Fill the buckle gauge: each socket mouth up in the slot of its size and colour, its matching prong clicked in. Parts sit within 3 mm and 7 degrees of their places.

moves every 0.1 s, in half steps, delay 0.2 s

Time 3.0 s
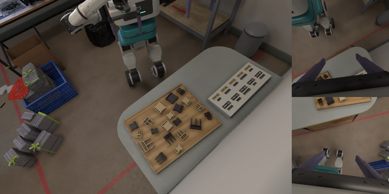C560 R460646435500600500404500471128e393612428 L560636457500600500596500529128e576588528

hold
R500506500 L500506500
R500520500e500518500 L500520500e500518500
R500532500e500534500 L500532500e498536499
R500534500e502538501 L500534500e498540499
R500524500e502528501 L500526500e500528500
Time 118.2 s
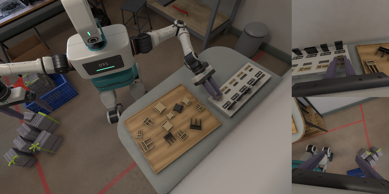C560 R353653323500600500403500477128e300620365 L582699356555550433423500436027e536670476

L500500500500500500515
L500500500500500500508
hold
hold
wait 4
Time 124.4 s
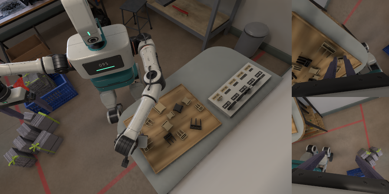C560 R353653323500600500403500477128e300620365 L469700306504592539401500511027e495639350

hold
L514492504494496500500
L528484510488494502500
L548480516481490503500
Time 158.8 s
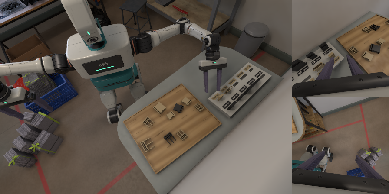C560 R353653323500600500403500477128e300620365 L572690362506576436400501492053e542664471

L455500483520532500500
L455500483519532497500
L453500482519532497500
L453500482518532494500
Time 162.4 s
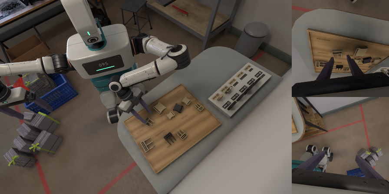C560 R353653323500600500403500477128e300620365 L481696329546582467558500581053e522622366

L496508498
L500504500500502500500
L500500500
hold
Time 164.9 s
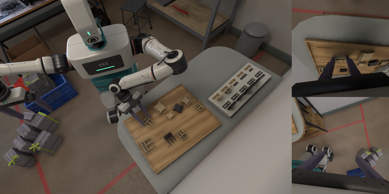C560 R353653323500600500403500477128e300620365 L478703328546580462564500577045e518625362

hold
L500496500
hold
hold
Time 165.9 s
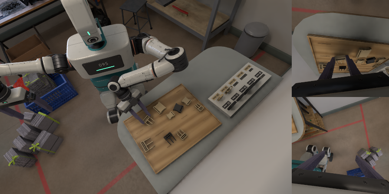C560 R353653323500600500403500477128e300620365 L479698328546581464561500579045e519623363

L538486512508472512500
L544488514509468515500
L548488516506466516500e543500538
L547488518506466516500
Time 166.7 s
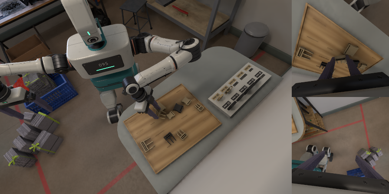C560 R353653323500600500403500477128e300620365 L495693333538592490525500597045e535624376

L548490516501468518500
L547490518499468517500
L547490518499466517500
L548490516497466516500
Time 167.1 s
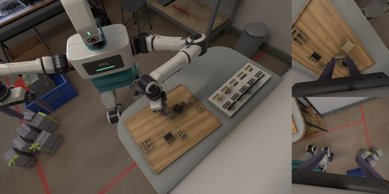C560 R353653323500600500403500477128e300620365 L506691337527596500500500600045e544627387

L548492516497466516500
L548492516496466516500
L548490516493468517500
L548490516491468516500
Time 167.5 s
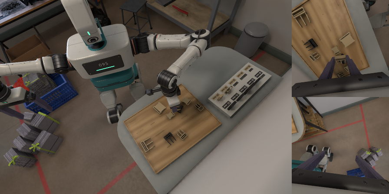C560 R353653323500600500403500477128e300620365 L517689341512599503471500596045e551631399

L548492516492466514500
L548492516492466514500
L548492516490466513500
L547492518489468515500
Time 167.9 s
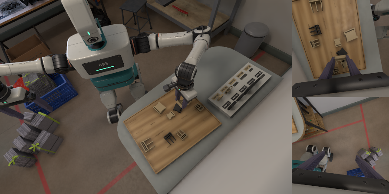C560 R353653323500600500403500477128e300620365 L528687344499600498448501585045e556636411

L547492518488468512500
L548492516488466512500
L548492516486466512500
L548494516485466509500
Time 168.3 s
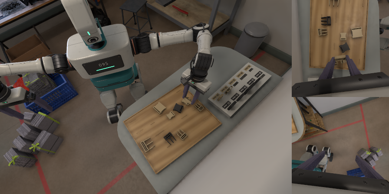C560 R353653323500600500403500477128e300620365 L538685348490599488428501569045e558642424

L547494518485466509500
L547494518485468509500
L549494517484468506500
L549494517484466506500
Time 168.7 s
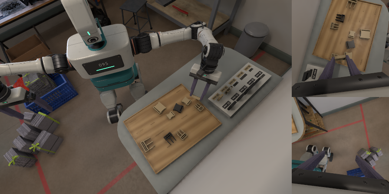C560 R353653323500600500403500477128e300620365 L549683352487596474412501548045e557648436

L548492516482466506500e486534544
L548494516483466504500e485538539
L548494516482466501500e484536539
L547494518482468501500e481532540
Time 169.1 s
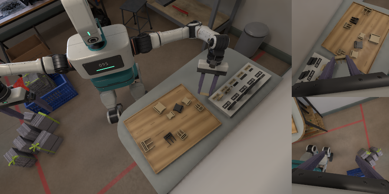C560 R353653323500600500403500477128e300620365 L558682355489592461404501528045e555654447

L547496518482468501500e480526542
L549496517482466501500e480526537
L549496517483466499500e479528535
L548494516482466497500e478526532
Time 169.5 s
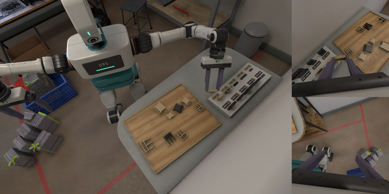C560 R353653323500600500403500477128e300620365 L570681359501585447400501499045e551661456

L547496518483466495500e477528529
L547496518483466495500
L548498516483468495500
L548498516483468493500
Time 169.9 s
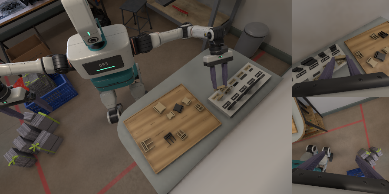C560 R353653323500600500403500477128e300620365 L581680362518576438404501474045e546667463

L548498516484466491500
L547500518484466491500e480522517
L539504515486472492500e482522512
L532504511490478493500e487514510
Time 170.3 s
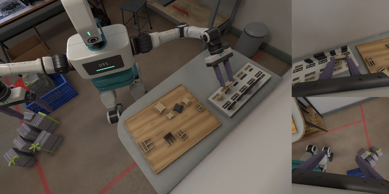C560 R353653323500600500403500477128e300620365 L591679366538567436413501450045e542671469

L521506507493484495500e491508507
L511508505495488496500
L506504502
hold
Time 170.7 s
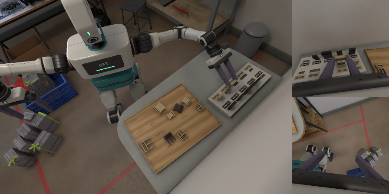C560 R353653323500600500403500477128e300620365 L597680368549561438421501438045e539675471

hold
hold
L500506500
L502510501502500501500
L502510501
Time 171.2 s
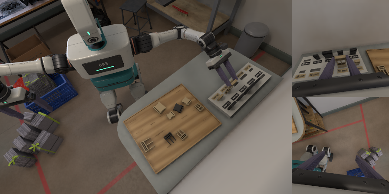C560 R353653323500600500403500477128e300620365 L598681368552560439423501436045e538675471

L500508500
L500510500
L500510500
L500510500
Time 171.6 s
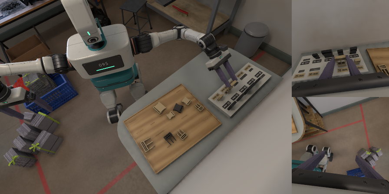C560 R353653323500600500403500477128e300620365 L598683368552560439423501436045e538675472

L500508500
hold
hold
hold
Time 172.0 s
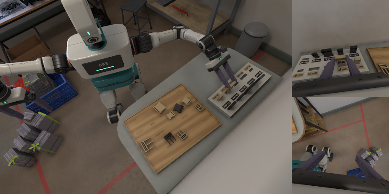C560 R353653323500600500403500477128e300620365 L598685368552560439423501436045e537676472

L500508500
L500514500
L500518500
L498518499
L500516500e495510502
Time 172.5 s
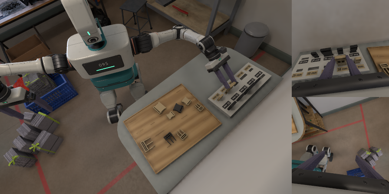C560 R353653323500600500403500477128e300620365 L598687368552560439423501436045e536676473

L499516502
L499516502
L500514500
L500510500
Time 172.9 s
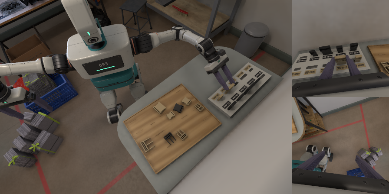C560 R353653323500600500403500477128e300620365 L598691368552560439423501436045e535677474

L500512500
hold
hold
L502502501
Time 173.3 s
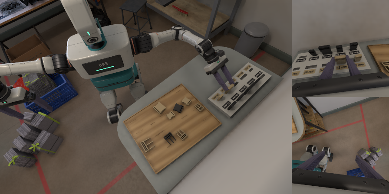C560 R353653323500600500403500477128e300620365 L598692368552559438423501436045e534678474

L502494501
L500492500
L500492500500500500500
hold
hold
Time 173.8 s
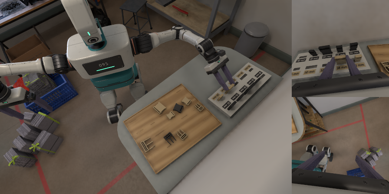C560 R353653323500600500403500477128e300620365 L598691368551560439423501436045e535677474

L500504500
L500508500500500500514
L500506500500500500508
hold
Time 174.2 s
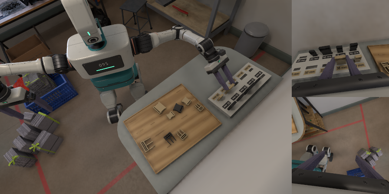C560 R353653323500600500403500477128e300620365 L598691368551560439423501436045e535677474

hold
hold
hold
hold
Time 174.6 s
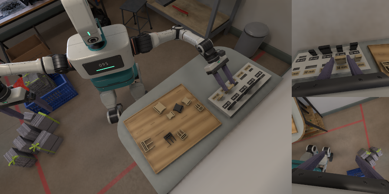C560 R353653323500600500403500477128e300620365 L598692368551560439423501436053e535677474

hold
L496490505
L492480509
L487478510504508495500e497500503
L487482505508516491494e497502503
L482488501512522488500e497498503
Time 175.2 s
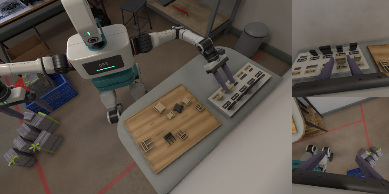C560 R353653323500600500403500477128e300620365 L597689369551560439423501436053e535677474

L477492499514526487500
L473496497518530484504
L472498495518530484500
L471500492516530483500
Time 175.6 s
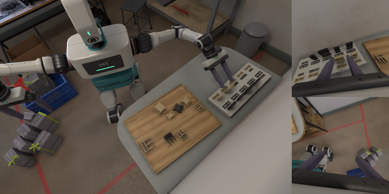C560 R353653323500600500403500477128e300620365 L593687370547561436415513449053e534676476

L472500495516530483500e499498502
L472500495518532484500
L473500493518532484500
L472502495516530483500
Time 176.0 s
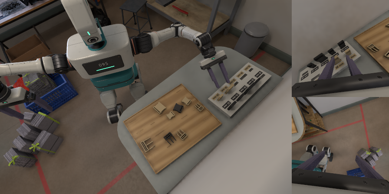C560 R353653323500600500403500477128e300620365 L586686369540564434409530473047e534674477

L472502495515530485500
L472502495517530485500
L473502493518530484500e511490494
L473504493516530483500e510494491
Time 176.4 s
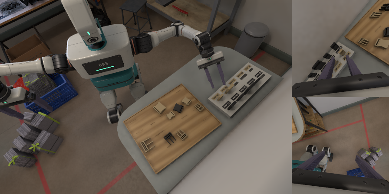C560 R353653323500600500403500477128e300620365 L580687367533567434410543499047e535672477

L473504493516530483500e510492491
L470502494518530484500e512488492
L470502494518532484500e513488490
L473504493515532485500
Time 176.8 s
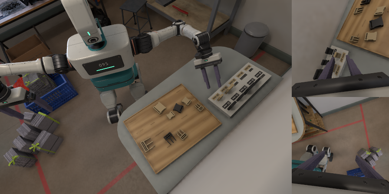C560 R353653323500600500403500477128e300620365 L574687366527572436419553525047e537670475

L474504494515530485500
L472504495518530484500
L471504492518530484500
L473504493516530483500
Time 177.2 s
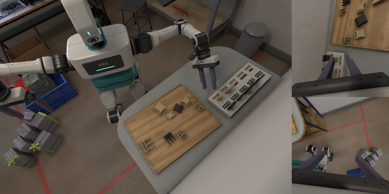C560 R353653323500600500403500477128e300620365 L568688365522576439435558549047e540667473

L473506493516530483500
L472506495518530484500e518490477
L472506495518530484500
L473506493516530483500
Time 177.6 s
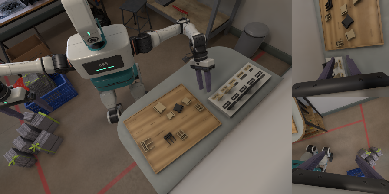C560 R353653323500600500403500477128e300620365 L563689363519580444454558567047e543663470

L473506493516530483500
L473504493518530484500
L473506493518530484500
L473506493516532483500
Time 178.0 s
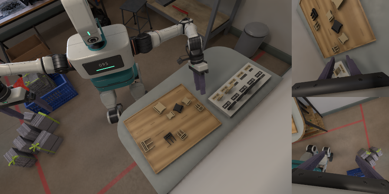C560 R353653323500600500403500477128e300620365 L556690362518585451482552584047e547660465

L474506495516532483500
L474506494517530485500
L473508493517530485500
L473510493516530483500
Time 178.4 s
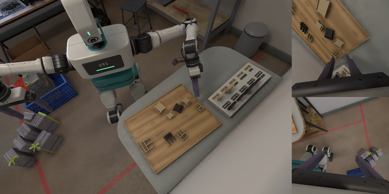C560 R353653323500600500403500477128e300620365 L550691361519589458509541591047e550656459

L473510493516530483500
L474510494518530484500
L474510494518530484500
L474510495516530483500
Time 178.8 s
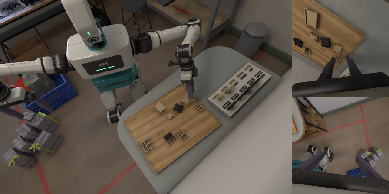C560 R353653323500600500403500477128e300620365 L544693359521591465534527590047e554653451

L476512494515530485500
L480514496514526487500
L484514496512520488500
L490510498508514492500
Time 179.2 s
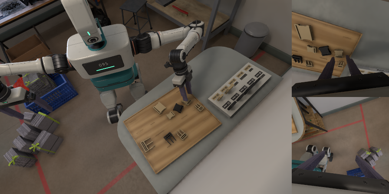C560 R353653323500600500403500477128e300620365 L538696358525592471557510582047e557650442

L496508498506510496500
L500504500
hold
hold
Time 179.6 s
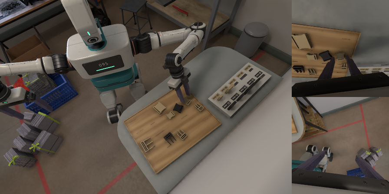C560 R353653323500600500403500477128e300620365 L536698357528592474567501575047e557649437

L499510502
L497520501
L497524501
L499524502
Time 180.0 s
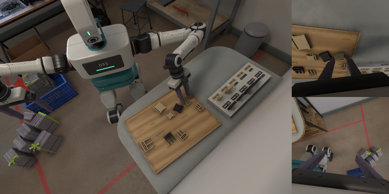C560 R353653323500600500403500477128e300620365 L536698357528592474567500574047e557649437

L500518500
L500510500
L500504500
hold
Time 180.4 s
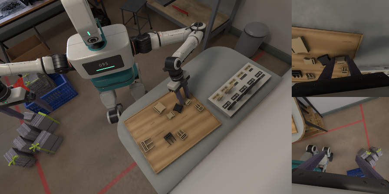C560 R353653323500600500403500477128e300620365 L536704358528592474567500575047e557650438

hold
L500500500500500500460
L500500500500500500460
L500500500500500500460
hold
L500500500500500500490
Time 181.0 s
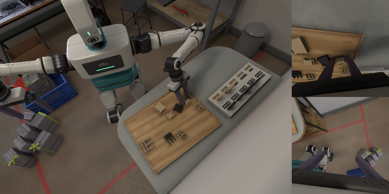C560 R353653323500600500403500477128e300620365 L536704358528592474567500574047e557650438

L500500500500500500490
L500496500500500500490
L500488500
L500480500
L500478500
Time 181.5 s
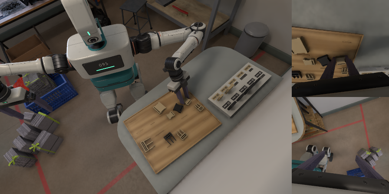C560 R353653323500600500403500477128e300620365 L536704358528592474567500574039e557650438

L500484500
hold
hold
hold
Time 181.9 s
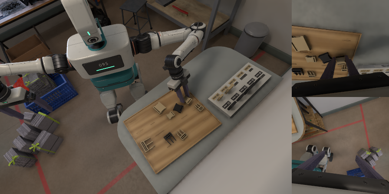C560 R353653323500600500403500477128e300620365 L536700358528592474567500574039e557650437

L502496501502496501500
L506490500503490503500
L512488503506482507500
L517488505507476509500
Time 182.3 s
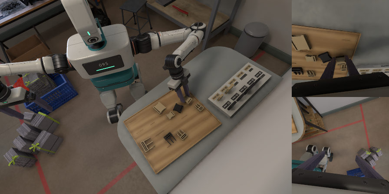C560 R353653323500600500403500477128e300620365 L536699358528593475565500576039e557649437

L524488506508472512500
L529486508509468515500
L531488509508466517500
L531488509506466516500
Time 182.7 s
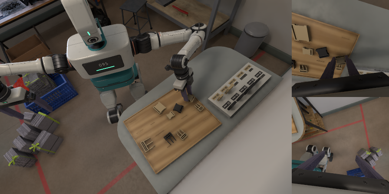C560 R353653323500600500403500477128e300620365 L540697359525595484552501585039e558649434

L530490511506466516500
L530490511505466515500
L531490509504466517500
L531492509502466516500
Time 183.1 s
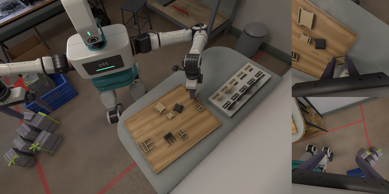C560 R353653323500600500403500477128e300620365 L546694361515599495528500596039e558648433

L531492509502466516500
L531492509499466517500
L531492509499466517500
L533492510497466516500
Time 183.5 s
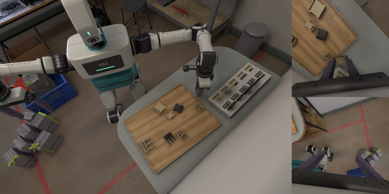C560 R353653323500600500403500477128e300620365 L554692363501600500499500600039e558648434

L533492510496468516500
L531494509495466517500
L531494509495466517500
L533492510493466517500
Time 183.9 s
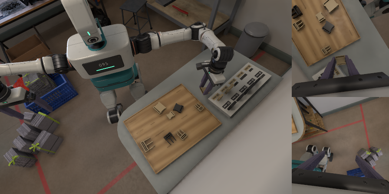C560 R353653323500600500403500477128e300620365 L560690364490599497477501597039e557649437

L531492509492466514500
L531494509490466513500
L533494510490466513500
Re500500500 L532494511489466515500e495514522
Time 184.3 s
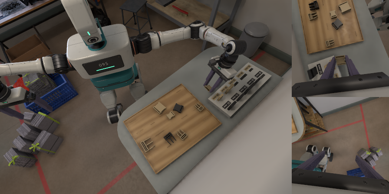C560 R353653323500600500403500477128e300620365 L568689367478597486450501586039e557650441

L531494509487466514500
L531494509486468512500
L532496511487468510500
L533496510486466512500
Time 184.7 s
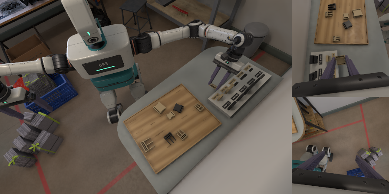C560 R353653323500600500403500477128e300620365 L574687368473593474431501573039e555652446

L533496510485466511500
L533496510483466508500
L533496510484466506500
L531496509484466506500
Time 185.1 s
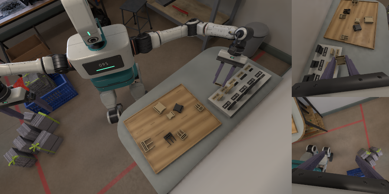C560 R353653323500600500403500477128e300620365 L581687371474587458415501553039e553655453

L531496509482466506500
L531496509482466506500
L533498510483466504500e477526534
L533498510481466503500
